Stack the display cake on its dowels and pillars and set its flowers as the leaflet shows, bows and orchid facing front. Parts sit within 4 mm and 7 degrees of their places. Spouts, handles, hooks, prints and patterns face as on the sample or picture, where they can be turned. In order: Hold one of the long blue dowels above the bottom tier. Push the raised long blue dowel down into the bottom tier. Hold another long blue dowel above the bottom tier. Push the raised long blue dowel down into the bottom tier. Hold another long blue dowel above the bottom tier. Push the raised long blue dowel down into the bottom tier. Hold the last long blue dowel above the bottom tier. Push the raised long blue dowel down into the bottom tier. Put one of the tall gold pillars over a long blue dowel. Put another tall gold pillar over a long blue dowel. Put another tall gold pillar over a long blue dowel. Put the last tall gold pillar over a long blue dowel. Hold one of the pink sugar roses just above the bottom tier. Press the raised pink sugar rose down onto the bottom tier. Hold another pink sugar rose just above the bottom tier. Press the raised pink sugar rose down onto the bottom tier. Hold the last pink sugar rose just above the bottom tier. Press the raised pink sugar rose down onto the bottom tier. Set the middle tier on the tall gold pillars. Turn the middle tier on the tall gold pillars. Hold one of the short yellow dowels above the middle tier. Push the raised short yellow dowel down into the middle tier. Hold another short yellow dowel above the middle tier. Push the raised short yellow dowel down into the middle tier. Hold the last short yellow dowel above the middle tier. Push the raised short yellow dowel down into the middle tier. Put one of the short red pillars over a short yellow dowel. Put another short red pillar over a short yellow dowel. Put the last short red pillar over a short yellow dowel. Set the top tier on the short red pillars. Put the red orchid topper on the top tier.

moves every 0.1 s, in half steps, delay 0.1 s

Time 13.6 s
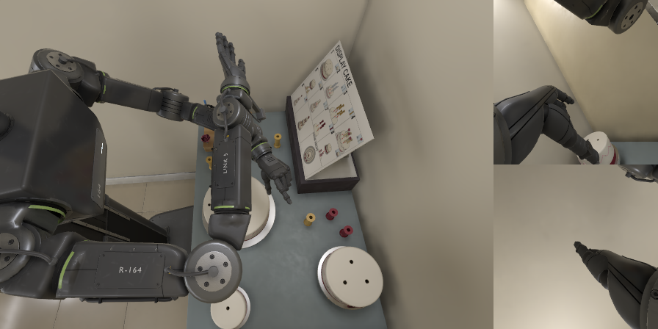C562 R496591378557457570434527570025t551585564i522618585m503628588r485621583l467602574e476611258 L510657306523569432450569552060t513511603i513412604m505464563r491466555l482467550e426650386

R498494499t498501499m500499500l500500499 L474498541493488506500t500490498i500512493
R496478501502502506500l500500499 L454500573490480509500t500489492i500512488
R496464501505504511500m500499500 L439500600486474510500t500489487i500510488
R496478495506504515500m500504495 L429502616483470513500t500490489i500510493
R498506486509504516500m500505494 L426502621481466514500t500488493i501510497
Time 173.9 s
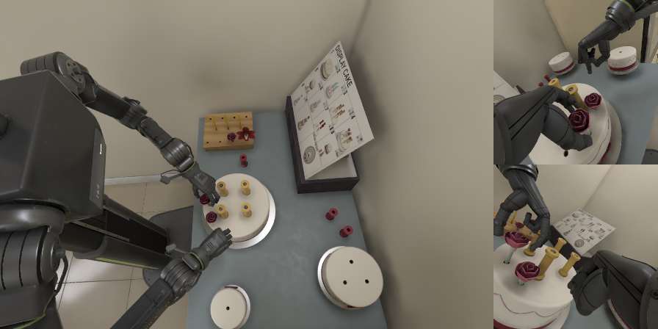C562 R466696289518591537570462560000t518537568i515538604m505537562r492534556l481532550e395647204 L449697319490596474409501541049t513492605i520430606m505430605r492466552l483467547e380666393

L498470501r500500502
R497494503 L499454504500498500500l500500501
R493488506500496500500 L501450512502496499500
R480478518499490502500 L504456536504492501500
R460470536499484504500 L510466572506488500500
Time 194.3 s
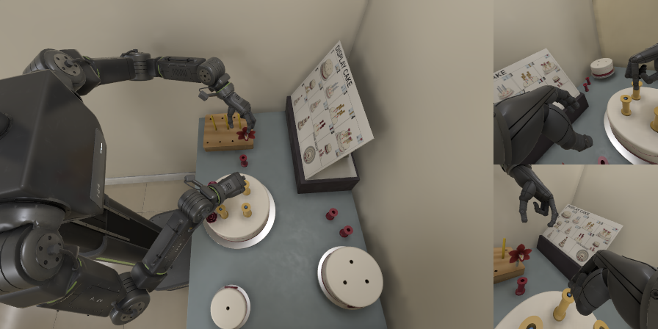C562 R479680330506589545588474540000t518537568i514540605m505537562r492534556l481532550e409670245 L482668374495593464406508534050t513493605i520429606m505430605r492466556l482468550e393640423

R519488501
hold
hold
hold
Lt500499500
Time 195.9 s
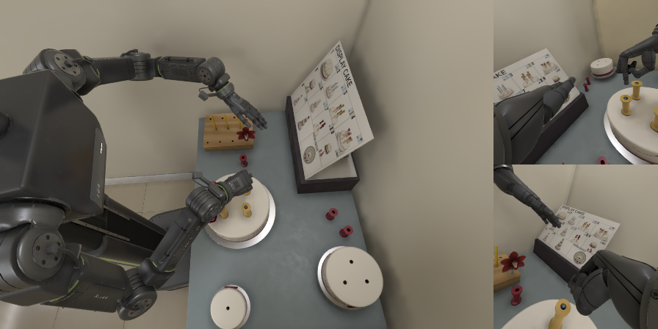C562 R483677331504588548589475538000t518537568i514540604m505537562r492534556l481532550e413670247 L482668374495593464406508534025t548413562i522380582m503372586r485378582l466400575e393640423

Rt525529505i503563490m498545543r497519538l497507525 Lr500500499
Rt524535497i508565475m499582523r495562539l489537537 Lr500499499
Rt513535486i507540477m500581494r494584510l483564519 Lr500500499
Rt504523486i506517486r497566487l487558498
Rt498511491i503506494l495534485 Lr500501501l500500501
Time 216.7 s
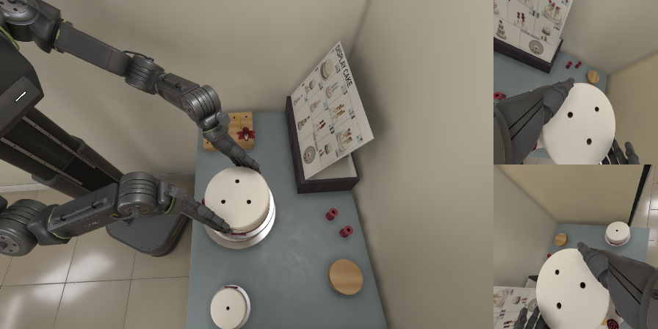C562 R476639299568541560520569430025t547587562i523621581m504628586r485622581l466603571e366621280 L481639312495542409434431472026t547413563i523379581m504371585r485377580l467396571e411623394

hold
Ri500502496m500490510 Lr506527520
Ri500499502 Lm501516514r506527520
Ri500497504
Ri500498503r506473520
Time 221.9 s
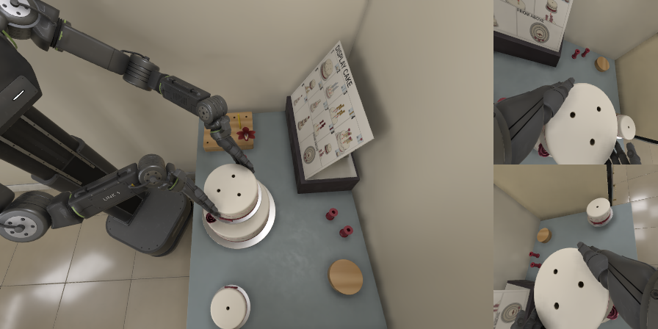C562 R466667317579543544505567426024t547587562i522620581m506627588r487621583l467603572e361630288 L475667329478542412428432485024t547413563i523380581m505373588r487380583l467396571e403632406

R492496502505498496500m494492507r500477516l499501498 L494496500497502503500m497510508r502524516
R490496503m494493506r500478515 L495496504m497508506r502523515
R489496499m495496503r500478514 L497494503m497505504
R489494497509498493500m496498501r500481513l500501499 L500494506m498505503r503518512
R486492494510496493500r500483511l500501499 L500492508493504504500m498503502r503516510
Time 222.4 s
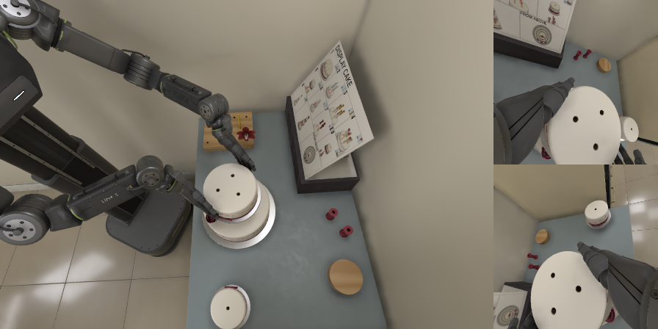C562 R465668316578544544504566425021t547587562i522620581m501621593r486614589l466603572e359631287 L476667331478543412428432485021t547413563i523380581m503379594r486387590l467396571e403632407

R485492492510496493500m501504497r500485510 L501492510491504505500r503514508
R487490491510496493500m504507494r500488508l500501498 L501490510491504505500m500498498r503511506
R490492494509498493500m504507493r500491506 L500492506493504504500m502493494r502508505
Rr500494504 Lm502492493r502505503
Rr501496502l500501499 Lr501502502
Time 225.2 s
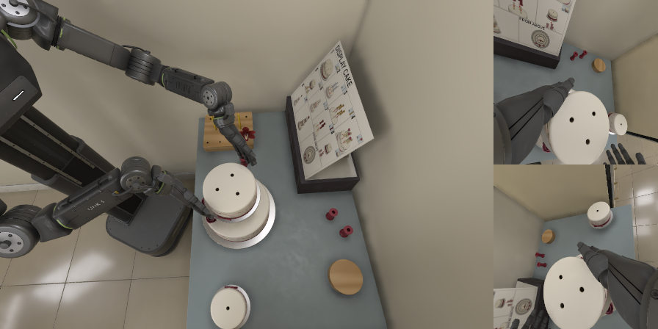C562 R462656314579538549510571430025t546587562i522620581m504629586r485622582l467605570e356631280 L477657334475538411430430490025t547413563i523380581m503372586r485378581l467396571e405630409

R447442451497470503500 L491414496495484495500
R431460432495460505500e449480402 L484422496494484493500
R422480416495456505500e435476394 L485452500495486495500
R424490409497454505500e432470399 L490482503495490497500
R435500417497462503500e438472420 L495500504
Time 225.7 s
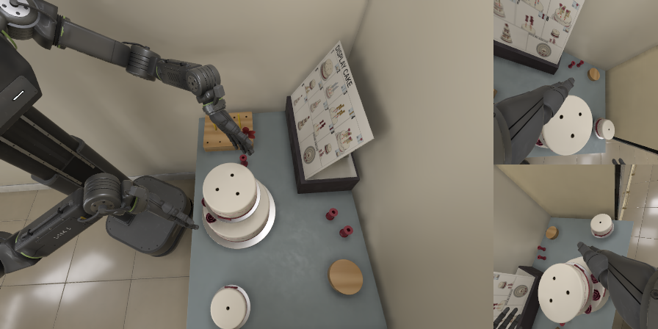C562 R450646302564542565524569432025t546587562i522620581m504629586r485622582l467605570e349627264 L476642334485535408429432485025t547413563i523380581m503372586r485378581l467396571e405629413

R449504431499472502500
R470504459499484502500
R484502482
R495500495 L499498502
hold
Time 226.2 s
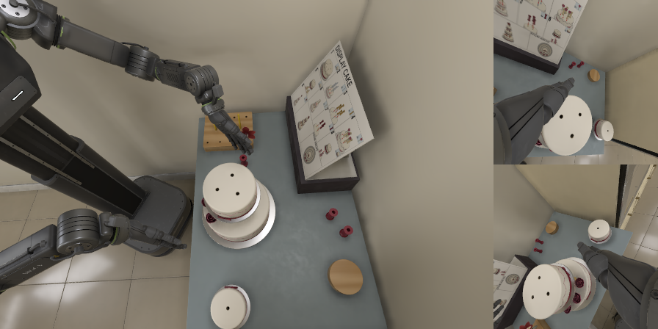C562 R442647291552543574533569436025t546587562i522620581m504629586r485622582l467605570e339623252 L475642334487534407429431485025t547413563i523380581m503372586r485378581l467396571e404630414

hold
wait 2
Li500502502
Lt502501501i499515510m500508507r501504503l500501501
Lt505503502i498535513m500528515r502518512l501508507
Lt505504502i497542505m501544510r503538513l504525512
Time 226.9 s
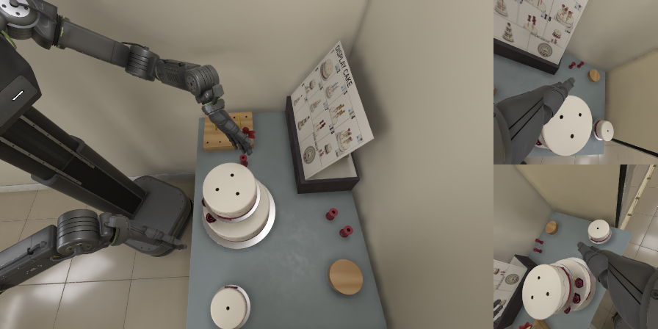C562 R442647291552544574533569436025t546587562i522620581m504629586r485622582l467605570e339623252 L476642334487534407429431485018t548414563i522390589m503377591r485381584l467397572e404630414

Lt505505503i498534496m501542501r503546504l506537506
Lt504503501i499517495m500527495r502535495l505534497
Lt503502501i500507497
Lt501502501i500503499m500506497r500506497l501507497
Lt500501501l501503499
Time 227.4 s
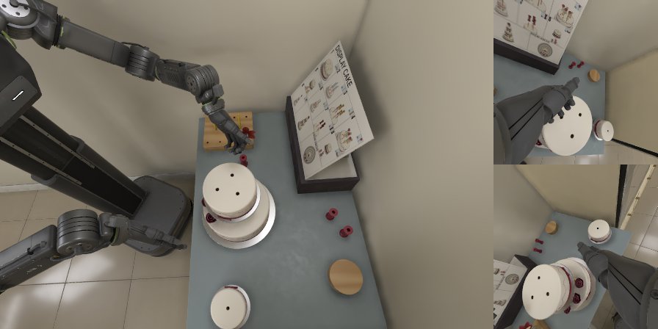C562 R442647291552544574533569436025t546587562i522620581m504629586r485622582l467605570e339623252 L476642334487534407429431485000t554419566i519431589m504427595r489433589l473441577e404630414

Ri500498502
Rt502499501i499485511m500492507r500497503
Rt505496502i498465513m500471515r501482512l501493507
Rt506495503i498458505m500455510r503462513l504475513
Rt504495504i498466496m500458501r503455504l506461508
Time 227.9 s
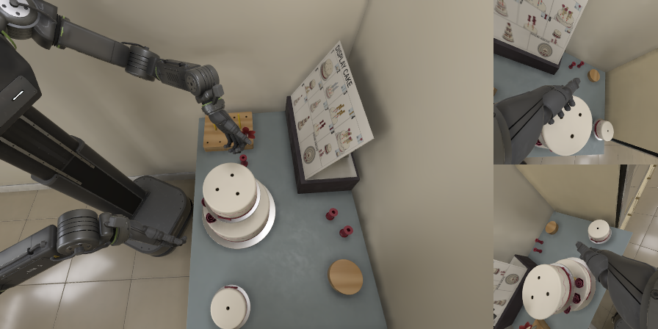C562 R442647291552544574533569436004t549585564i521594595m504609598r486610591l467600575e339623252 L476642334487534407429431485000t554420567i519432588m504429593r489434589l474443577e404630414

Rt504496503i499483495m500474495r502466495l505465498
Ri500493497m500489497r501482494l502479494
Rm500494497
Ri500498499l501497498
Rl501499499 B502498504
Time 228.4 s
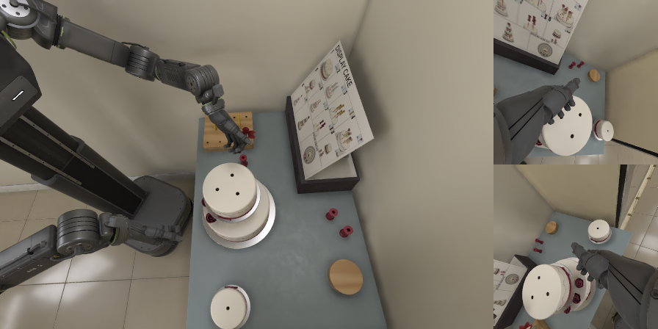C562 R442647291552544574533569436000t554580567i520568589m504572594r489566589l473558577e339623252 L476642334487534407429431485000t554420567i519432588m504429593r489434589l474443577e404630414

B508493514
B518485529
B528478545
L502502491502500499500 B536472558
L502502493 B542467567
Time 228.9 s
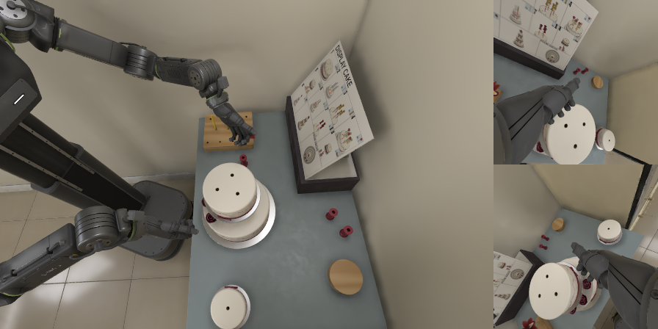C562 R452647295544544578540569439000t554580567i519567588m504571593r489566589l474558576e351623247 L482642341496534406430431478000t554420567i519432588m504429593r489434589l474443577e403630413

B546464572
B547464575
B545466573
B542468568
B536472559
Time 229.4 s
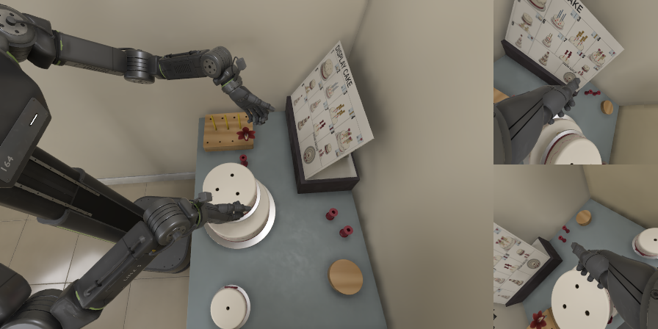C562 R481647307523543587554569452000t554580567i519567588m504571593r489566589l474558576e394623236 L497642359520535409439432460000t554420567i519432588m504429593r489434589l474443577e402630410

B529477547
B520484532
B510492516
hold
hold
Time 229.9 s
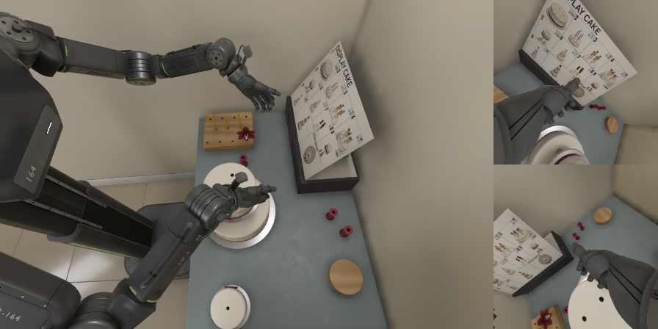C562 R493648316511543589559569459000t554580567i519567588m504571593r489566589l474558576e420623234 L503642370531535412444432453000t554420567i519432588m504429593r489434589l474443577e401630409

hold
hold
hold
hold
hold
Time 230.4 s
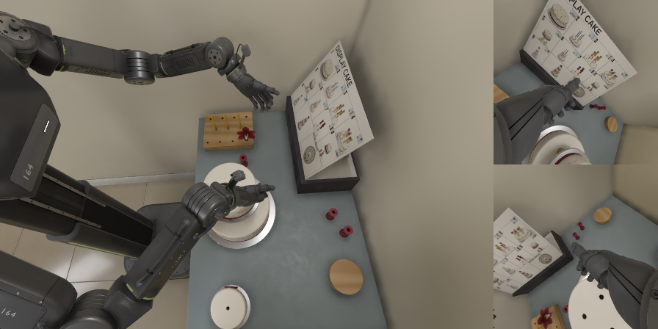C562 R492647317512544589559569458000t554580567i519567588m504571593r489566589l474558576e419623235 L502642371531535412444432453000t554420567i519432588m504429593r489434589l474443577e401630408

hold
R492514488501500504500 L482516488499496502500
R494534471501498510500 L470538475498490509500
R492564448501498518500 L454568457496482516500
R489584432501496527500 L441586444493476521500
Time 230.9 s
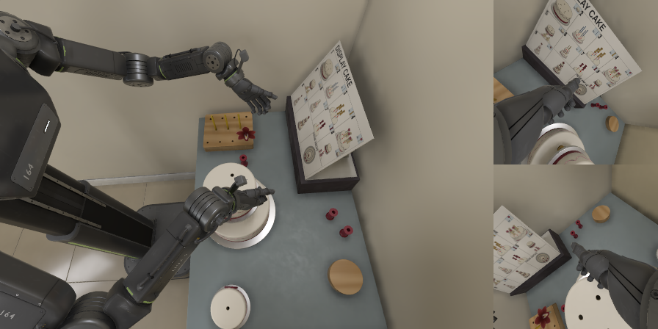C562 R492651314510544589557571459000t554580567i519567588m504571593r489566589l474558576e419624234 L500646368533535412447430452000t554420567i519432588m504429593r489434589l474443577e400632408

R481600433503494532500 L432596436491470526500
R475608443502494535500 L428596435492468529500
R470610461501496533500 L424594436490466532500
R469606478502496529500 L420590439490466532500
R474584491502498520500 L414586439492466529500
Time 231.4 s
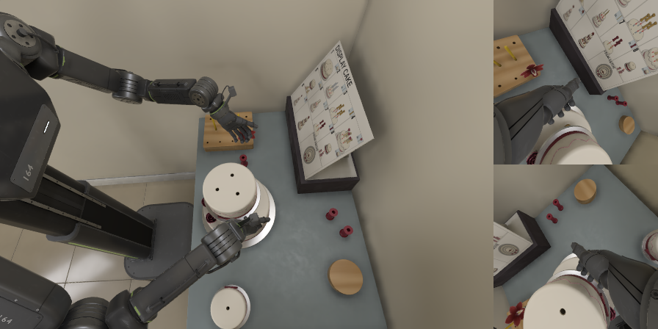C562 R488670303497543590542582462000t554580567i519567588m504571593r489566589l474558576e415626232 L487664356544537418471420448000t554420567i519432588m504429593r489434589l474443577e389642400

R482558497500498515500 L410582440493470527500
R491530498 L418568446493476521500e445528459
R496512499 L434552456494482516500
L459530474
hold
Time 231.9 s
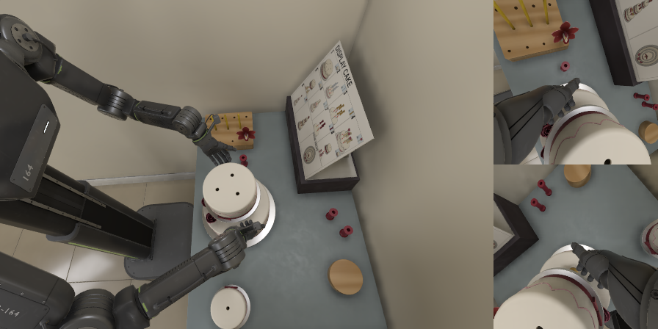C562 R485683301491542590533587463000t554580567i519567588m504571593r489566589l474558576e414629235 L470682344554542427499414450000t554420567i519432588m504429593r489434589l474443577e376650390

hold
hold
hold
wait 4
R499500502 L499500502
hold
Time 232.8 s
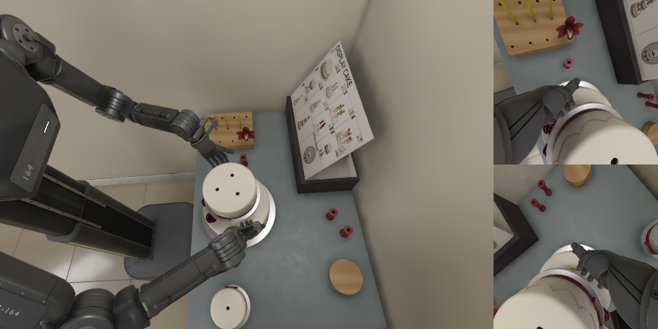C562 R485683301492542590533586463000t554580567i519567588m504571593r489566589l474558576e414629235 L469683343554542427500413450000t554420567i519432588m504429593r489434589l474443577e374650389

R497498503 L499500502
hold
hold
hold
R496520501 L496520501
R495540504 L495540504
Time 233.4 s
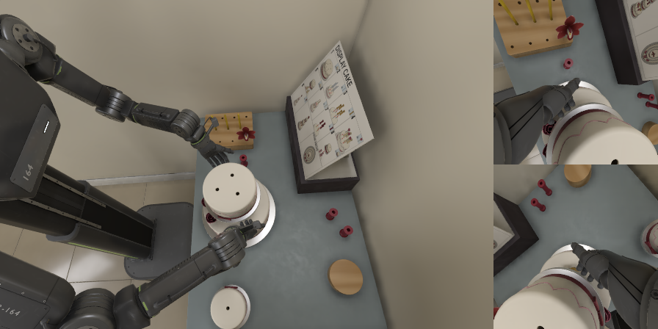C562 R485683302492542590533586463000t554580567i519567588m504571593r489566589l474558576e414629235 L469683343554542427500413450000t554420567i519432588m504429593r489434589l474443577e374650389

R493552506 L496552499
R493546510 L498546494
R489530520e503506518 L501530483
R487514527 L505514474
R486502531 L510502468e523500485
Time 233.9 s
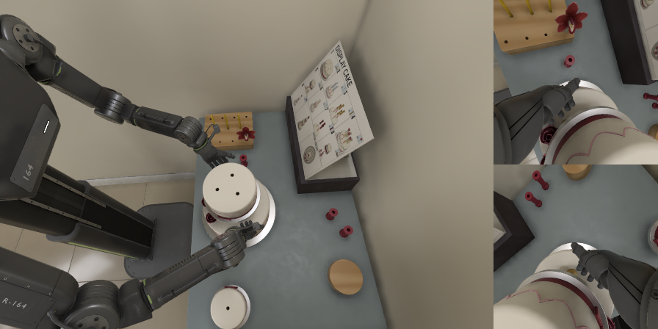C562 R484692303491542590533587463000t554580567i519567588m504571593r489566589l474558576e414632240 L469692342554542427500413450000t554420567i519432588m504429593r489434589l474443577e373651387

R486498531 L510498470e524498491
R490498522 L507498479e520496496
R493498512
hold
hold
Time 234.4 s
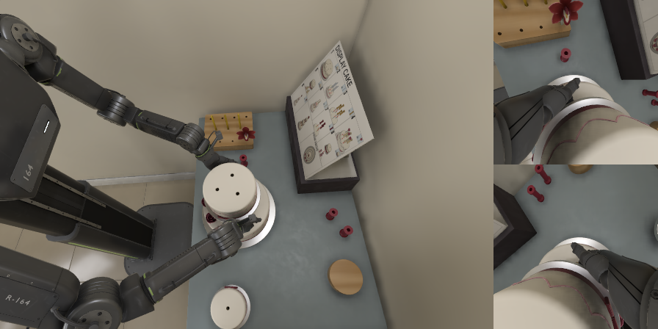C562 R482692309492542590533587463000t554580567i519567588m504571593r489566589l474558576e414632241 L471692337554542427500413450000t554420567i519432588m504429593r489434589l474443577e377651385

hold
R498492501 L498490501
R498484501 L498482501
R498476501 L498476501
R498472501 L498474501
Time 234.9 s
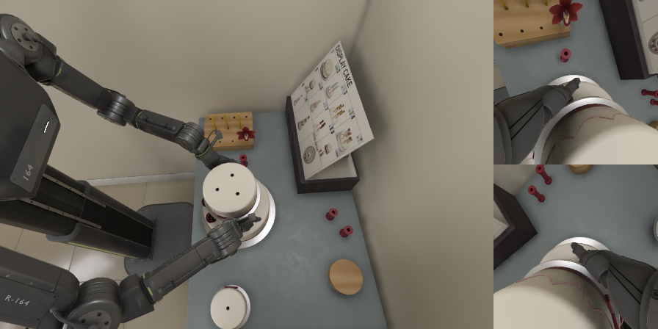C562 R482691309492542590533586463000t554580567i519567588m504571593r489566589l474558576e414632241 L471691337554542427500413450000t554420567i519432589m504429593r489434589l474442577e377651385

R498470501 L498470501
R496468501i500497499l500497499 L496468499i500503499
R494474500i500495498l500496499 L494476500i500505498
Ri500494498 Li500506498l500504498
Ri500493498 L496492501i500507497
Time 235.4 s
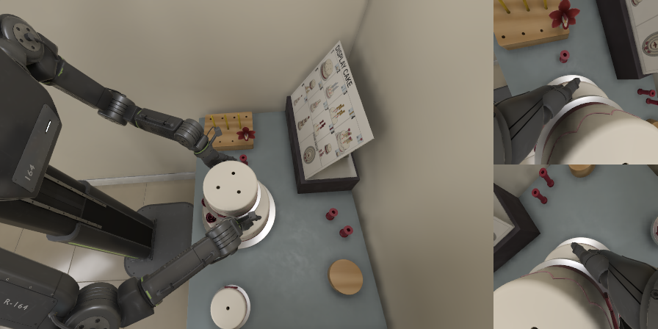C562 R482687309492542590533587463000t554580567i519571589m504571593r489566589l473560577e414631238 L471687337554541427499413450000t554420567i519429589m504429593r489434589l473440577e376651386

Rl501495498 Ll500504498
Ri501493498 Li501507498l500504499
hold
R496494499i501494498 Ll501504499
Ri500494498 Li500506498
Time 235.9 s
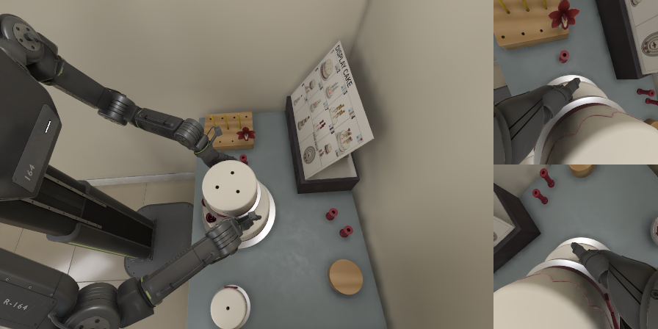C562 R482687309492542591533587463000t554580567i520569588m504571593r489566589l473558577e414631238 L471687337554541427499413451000t554420567i520432588m504429593r489434589l473442576e377651386

Ri500494498l501496498
hold
hold
R493494498498504501500l500496499 L499494502501504502500
R491494496498510501500 L502494501501510502500
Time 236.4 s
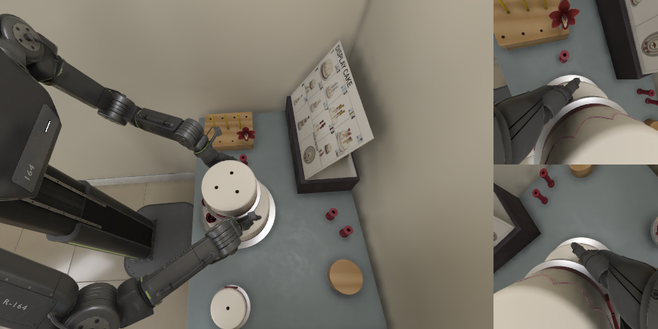C562 R482687309492541591533587463000t554580567i520567588m504571593r489566589l474558576e414631238 L471687337554541427499413451000t554420567i520433588m504429593r489434589l473443576e376651386

R486494494498518501500 L507494502502516501500i500504499
R483494492498524499500 L511496503502524499500
R479496491498532499500i499496499 L515496502502532499500
R475496493498538501500 L521496500501538502500
R471496494498542501500l501497500 L523496500502542501500
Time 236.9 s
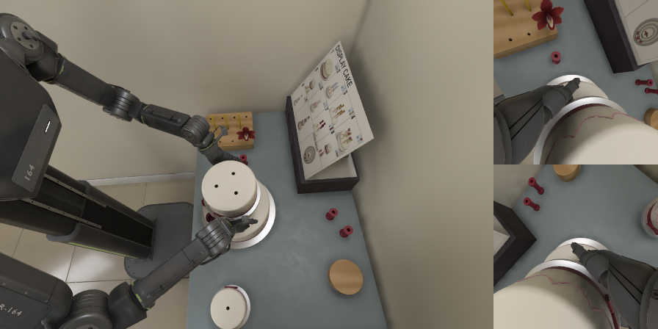C562 R480687307507542591527587458000t554580567i519567588m504571593r489566589l473557576e410633235 L474687337542541419491413451000t554420567i520433588m504429593r489434589l473443576e381649388

R469494494500544500500l501498500 L525496499502544501500
R469496494500544500500 L524494497502544499500
R470496496500542500500e468518497 L523494493500542500500
R473494499498538501500e472518504 L521494494500538500500
R477494500498534501500i501496499e471524514 L517494493502532499500i499504499
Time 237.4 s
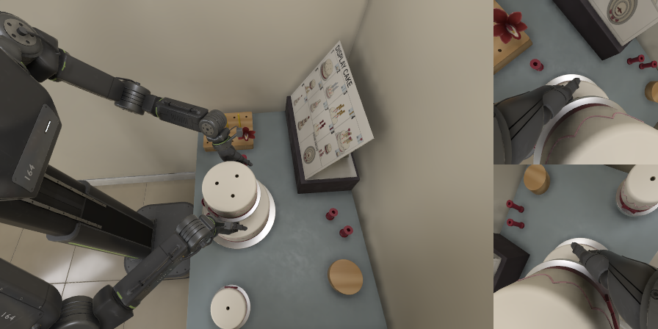C562 R475687306534542584513587452000t554580567i519567588m504571593r489566589l473557577e401637232 L479687336514541410476413457000t554420567i520433588m504429593r489434589l473443576e393644390

R482496501498526501500e471526523 L511496495502524499500
R484502502498518501500e474524524 L505500496502516501500
R488508501498510501500l500498498e481520522 L499506498502510501500
R492512502e488516522 L498512501i501504500l501502500
R496516499e491514521 L496516501
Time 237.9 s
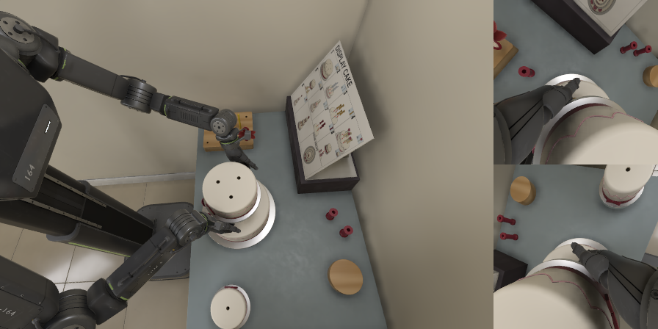C562 R473689305547542578505587450000t554580567i520568588m504571593r489566589l473558576e394642235 L481688335500541409470413461000t554420567i519432588m504429593r489434589l473443576e400640388

R496514501e491512521 L496516501
R496514499 L496514501i500505499
R496512501l501497499 L496512501l500503499
R496510499 Li500503499l500502499
Ri499498499l500499500 L496506501i500501499l500500499
